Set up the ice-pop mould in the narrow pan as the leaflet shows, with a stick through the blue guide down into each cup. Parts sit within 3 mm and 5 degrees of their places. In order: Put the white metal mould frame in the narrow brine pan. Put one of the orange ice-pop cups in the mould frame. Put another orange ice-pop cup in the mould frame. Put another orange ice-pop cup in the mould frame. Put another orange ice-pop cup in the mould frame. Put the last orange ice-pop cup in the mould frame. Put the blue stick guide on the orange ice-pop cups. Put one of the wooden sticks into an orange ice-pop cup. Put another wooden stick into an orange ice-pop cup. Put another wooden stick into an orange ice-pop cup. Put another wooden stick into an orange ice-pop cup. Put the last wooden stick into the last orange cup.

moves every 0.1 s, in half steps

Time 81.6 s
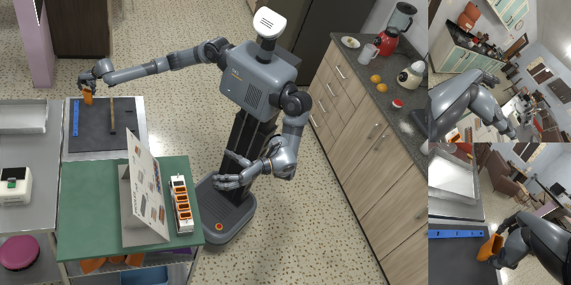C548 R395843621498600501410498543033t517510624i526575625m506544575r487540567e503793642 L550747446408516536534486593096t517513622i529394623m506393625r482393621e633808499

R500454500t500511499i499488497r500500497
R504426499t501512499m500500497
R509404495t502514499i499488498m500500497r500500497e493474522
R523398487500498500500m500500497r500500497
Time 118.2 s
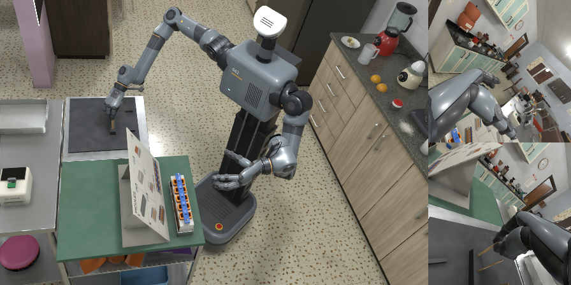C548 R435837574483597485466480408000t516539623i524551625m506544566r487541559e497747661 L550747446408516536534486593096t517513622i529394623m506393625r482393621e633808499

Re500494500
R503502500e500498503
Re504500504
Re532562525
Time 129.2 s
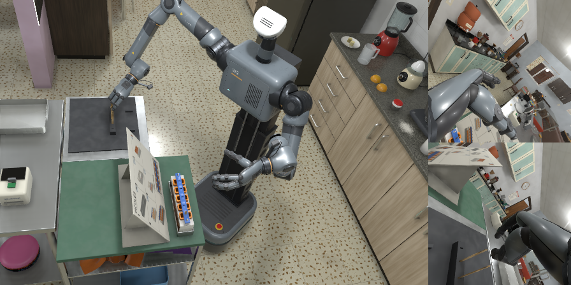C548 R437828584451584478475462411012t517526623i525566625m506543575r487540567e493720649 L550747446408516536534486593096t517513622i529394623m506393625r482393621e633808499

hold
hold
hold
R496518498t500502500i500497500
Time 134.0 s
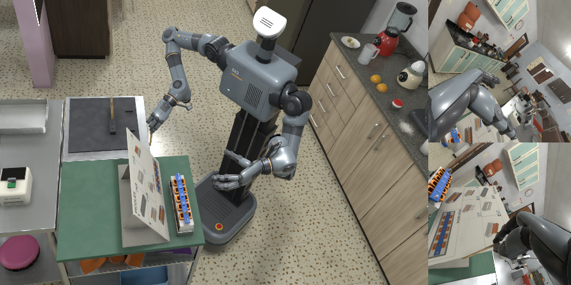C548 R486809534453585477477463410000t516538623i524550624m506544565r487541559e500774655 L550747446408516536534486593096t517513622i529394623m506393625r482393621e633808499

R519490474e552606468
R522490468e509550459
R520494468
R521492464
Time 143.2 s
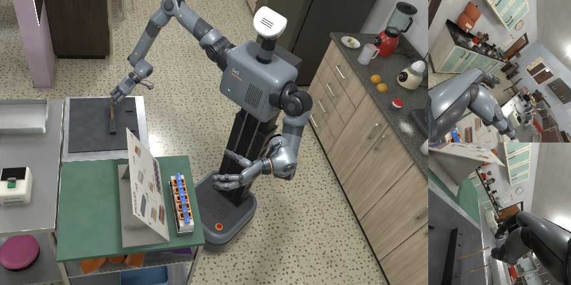C548 R435830593439576476481457412011t517527623i525565624m506544575r487540566e493725652 L550747446408516536534486593096t517513622i529394623m506393625r482393621e633808499

R486540494501498499500t500505500i500497500
R487534495t500504500i500497500
R493520495t500504500i500497500
R499506499t500504500i500497500
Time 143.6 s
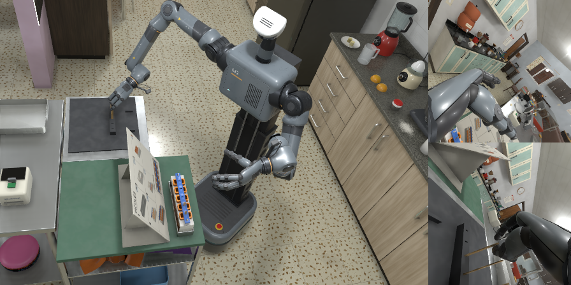C548 R433837591440576475482457411002t517534623i525561624m506544575r487540566e493734656 L550746446408516536534486593096t517513622i529394623m506393625r482393621e633808499

Rt500504500i500497500
Rt500504500i500497500
Rt500504500i500496500
Rt500504500i500496500
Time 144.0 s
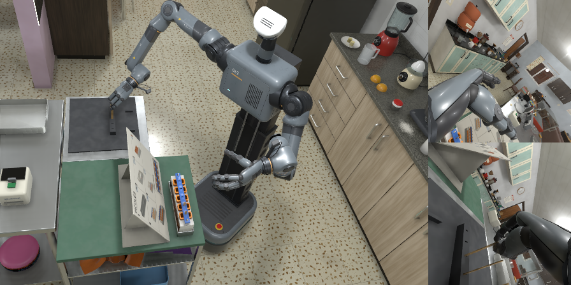C548 R433837591440576476482457411000t517539623i524557625m506544575r487540566e493734656 L550747446408516536534486593096t517513622i529394623m506393625r482393621e633808499

Rt500504500i500496500
Ri500496500
Rt500501500i500499500
Rt501504498i500496498m500500499r500500499
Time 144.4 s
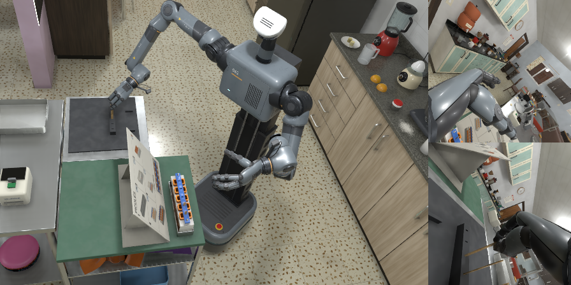C548 R433837591440576476482457411000t517540624i524555625m506544575r487540566e493734656 L550747446408516536534486593096t517513622i529394623m506393625r482393621e633808499

Rt501506497i500495497m500500497r500500497
Rt501507498i500494498
R500496500m500500497r500500497
R501480499m500500497r500500497
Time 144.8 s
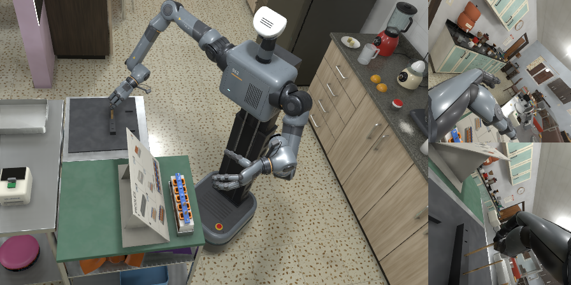C548 R433836592440576476482457411000t516542623i524554625m506544571r487540563e493734656 L550747446408516536534486593096t517513622i529394623m506393625r482393621e633808499

R504458499m500500497
R510442493m500500497r500500497
R519436485
R542450466499500499500m500500497r500501498
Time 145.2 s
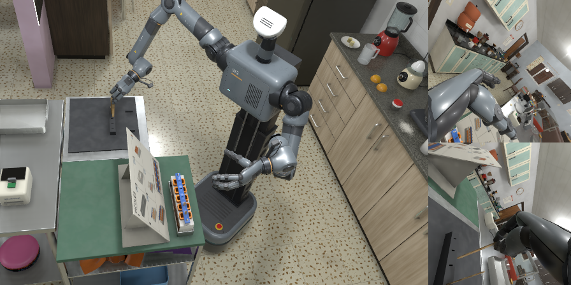C548 R436824589440576476482457411000t516542623i524554625m506544568r487540560e493720650 L550746446408516536534486593096t517513622i529394623m506393625r482393621e633808499

R566470447
R580482439500502500500
R583488437m500500499r500501499
R582490435
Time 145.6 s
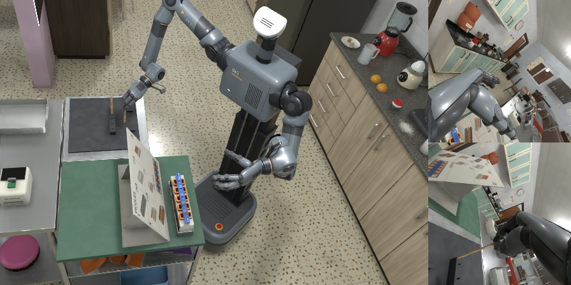C548 R453820576440577477480458412000t516542623i524554625m506544565r487542558e494715647 L550747446408516536534486593096t517513622i529394623m506393625r482393621e633808499

R582488432497500500500
R581488431
R576488429499502499500
R574488426
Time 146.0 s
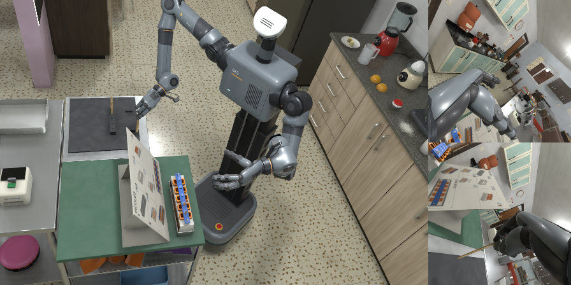C548 R470818560441577476479457412000t516542623i524554625m506544565r487542558e493723651 L550747446408516536534486593096t517513622i529394623m506393625r482393621e633808499

R571488424
R568488421500500500500
R566488418500502500500e498654504
R563488415e497652473
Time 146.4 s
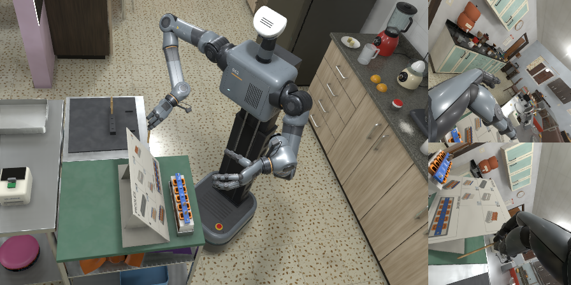C548 R485815543441577477478457413000t516542623i524554625m506544565r487542558e493752656 L550746446408517536534486593096t517513622i529394623m506393625r482393621e633808499

R561488413500500500500e501646445
R560488412499500499500e503634424
R559488410e505616405
R556488410499500499500e510600393
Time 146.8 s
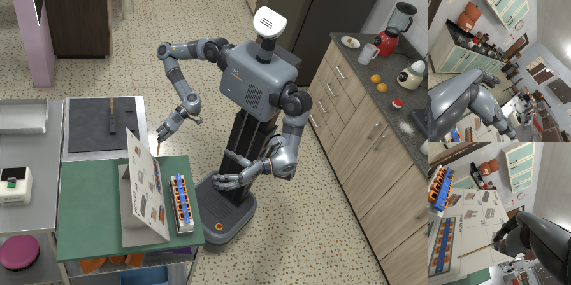C548 R497812523441577477477456413000t516542623i524554625m506544565r487542558e493782640 L550746446408516536534486593096t517513622i529394623m506393625r482393621e633808499

R556486410499502499500e513584384
R559488410e517568380
R559488410e523554381
R556486410e529540384
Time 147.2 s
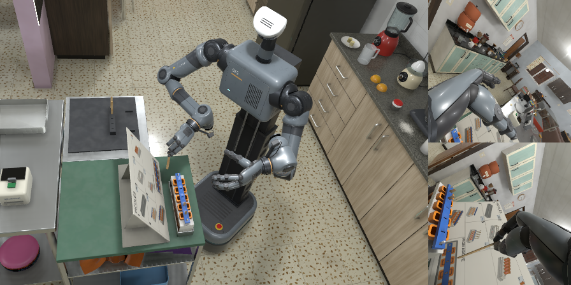C548 R508810506441577477476456413000t516542623i524554625m506544565r487542558e497797614 L550747446408516536534486593096t517513622i529394623m506393625r482393621e633808499

R556486410499500499500e533528385
R554486412499502499500e537516390
R556488413e540508395
R554488414499500499500e542500404
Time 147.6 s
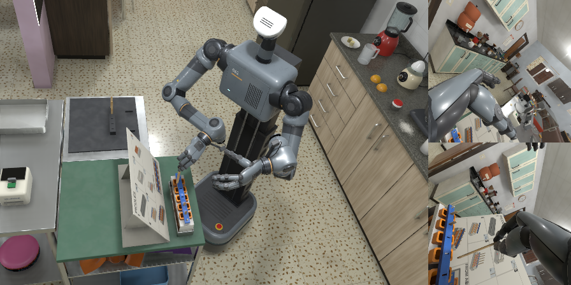C548 R522807484441577478475456414000t516542623i524554625m506544565r487542558e505802590 L550747446408516536534486593096t517513622i529394623m506393625r482393621e633808499

R550490421499500499500e540494417
R533504445
R518518470
R506516489
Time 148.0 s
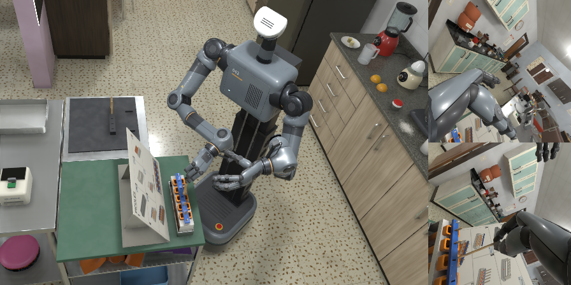C548 R529809473441578478474456414000t516542623i524554625m506544565r487542558e512801577 L551747446408516536534486593096t517513622i529394623m506393625r482393621e633808499

hold
Rt502505498i499493497
hold
hold
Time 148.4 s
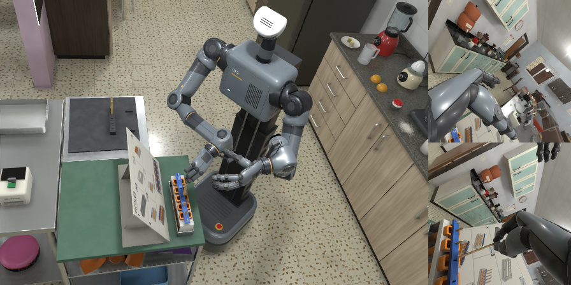C548 R528809473441578477475456414000t516541623i524553624m506544565r487542558e512801577 L550747446408516536534486593096t517513622i529394623m506393625r482393621e633808499

R496502498501496499500
R493502498503492497500
R490500498503490494500
R492500500503492494500
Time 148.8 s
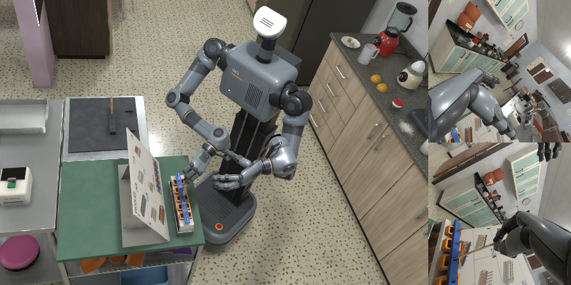C548 R527809472445580476478458412000t516541623i524553624m506544565r487542558e510801578 L550747446408516536534486593096t517513622i529394623m506393625r482393621e633808499

R494500500
R499500499500498500500
hold
hold
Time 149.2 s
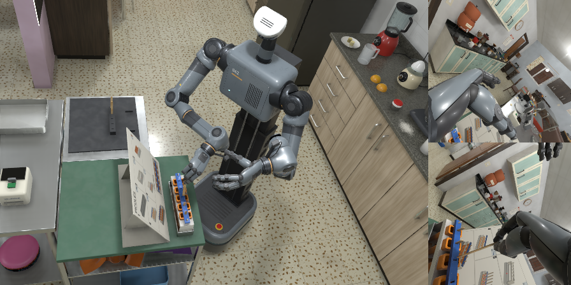C548 R527809472445580475479459411000t516541623i524553624m506544565r487542558e509800579 L550747446408516536534486593096t517513622i529394623m506393625r482393621e633808499

R498502504
R497506506
R498510504
R500510503
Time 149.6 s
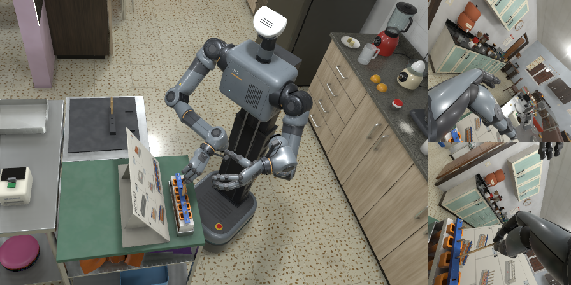C548 R526811473445580475479458411000t516541623i524553624m506544565r487542558e509801580 L550747446408516536534486593096t517513622i529394623m506393625r482393621e633808499

R500512500
R500514500
R500510500
hold
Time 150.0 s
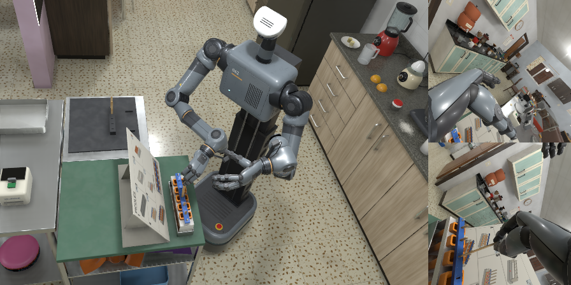C548 R526813473445580475479458411000t516541623i524553624m506544565r487542558e509801581 L550747446408516536534486593096t517513622i529394623m506393625r482393621e633808499

Rt503506498i500495498
hold
R500502500
R500520500503500500500
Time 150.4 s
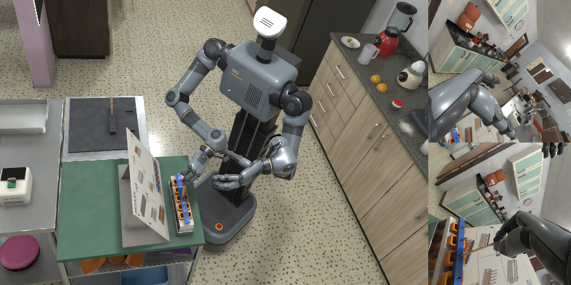C548 R526814473445580475479459411000t517541623i524554624m506544565r487542558e509801581 L550747446408516536534486593096t517513622i529394623m506393625r482393621e633808499

R501542499504502502500
R503558497e504504502
R502564496501502501500
R500558497
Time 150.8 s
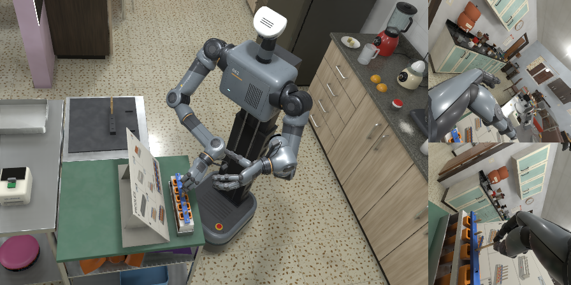C548 R527826472444580478478460411000t517541623i524554624m506544565r487542558e511802581 L550747446408516536534486593096t517513622i529394623m506393625r482393621e633808499

R501546499503500500500
R503526500
hold
R500500500
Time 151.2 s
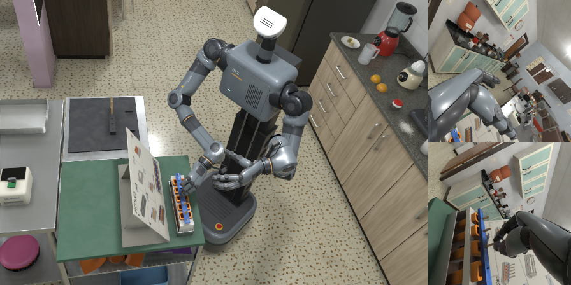C548 R527831472444580479479461410000t517541623i524554624m506544565r487542558e512803582 L550747446408516536534486593096t517513622i529394623m506393625r482393621e633808499

hold
hold
Rt501504499i500496499
R500500500t500501500i500499500
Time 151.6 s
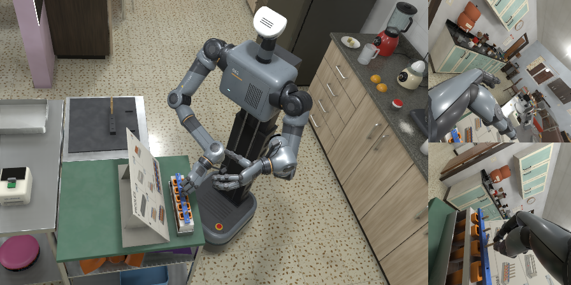C548 R527831472444580479479461410000t517541623i524554625m506544565r487542558e512803582 L550747446408516536534486593096t517513622i529394623m506393625r482393621e633808499

Rt500499500i500501500
Rt500499500
Rt500498500i500502500
Rt500498500i500503500
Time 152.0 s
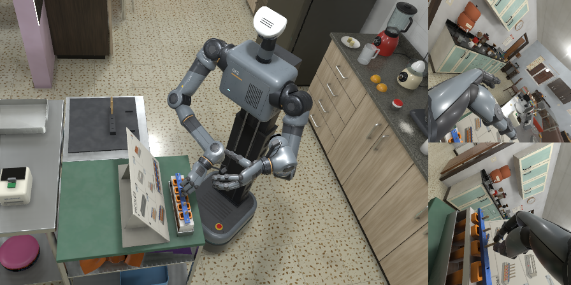C548 R527831472444580479479461410000t517539623i524555625m506544565r487542558e512803582 L550747446408516536534486593096t517513622i529394623m506393625r482393621e633808499

Rt501493500i501506500m500500502r500500501
R500498500t500489500i501510500m500499505r500499505
R499478501t500490500i501508500m500500506
R495460507m500500506r500499505
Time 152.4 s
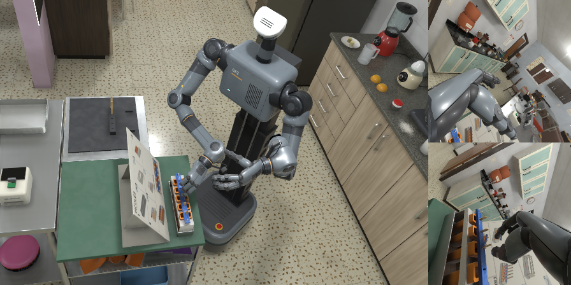C548 R527828472444580479479461410009t517529623i525565625m506544571r487541563e512803582 L550747446408516536534486593096t517513622i529394623m506393625r482393621e633808499

R476466536500500503500t500497500m500500505r500499504
R453484568e456496565
R439496587498500504500r500500502e448492589
R435500592e454486597
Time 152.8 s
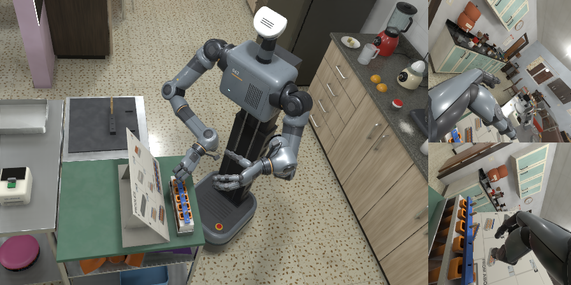C548 R517825487442579478480460411011t517527623i525566625m506543575r487540566e504802594 L550747446408516536534486593096t517513622i529394623m506393625r482393621e633808499

R435500592498502504500e458478602
R437500591e462470603
R438502590498500504500e466460605
R437502588500500506500e470450604
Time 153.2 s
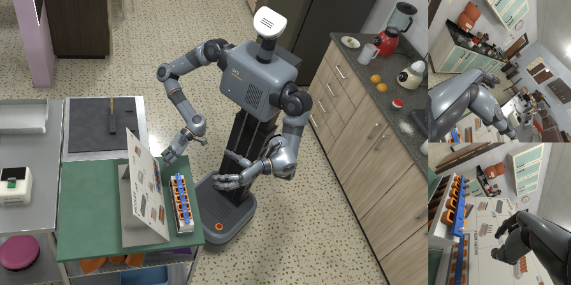C548 R503825507440577477481458411011t517527623i525566625m506543575r487540566e495796617 L551747446408516536534486593096t517513622i529394623m506393625r482393621e633808499

R436502589e476440601
R436500592498500504500e481428600
R437502591498500504500e485418596
R436502589498500504500e492408586
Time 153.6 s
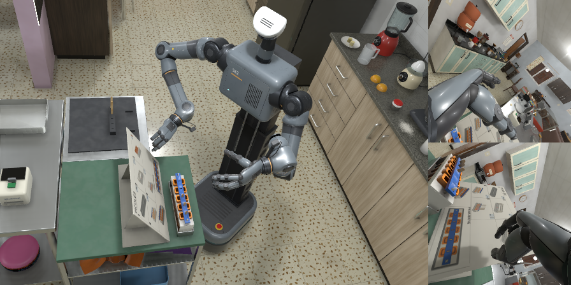C548 R489825527438575476482457411011t517527623i525566625m506543575r487540566e491780639 L550746446408516536534486593096t517513622i529394623m506393625r482393621e633808499

R436500589e497398573
R436500589498502504500e500394562
R436500589e504390548
R436502589498500504500e504388531
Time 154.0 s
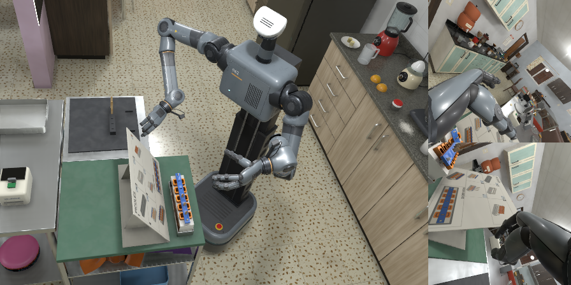C548 R475825547436573476483456412011t517527623i525566625m506543575r487540566e491756653 L550746446408516536534486593096t517513622i529394623m506393625r482393621e633808499

R436502589498500504500e502386514
R436500589498500504500e506396503
R436500589500500503500
R436502589500500503500
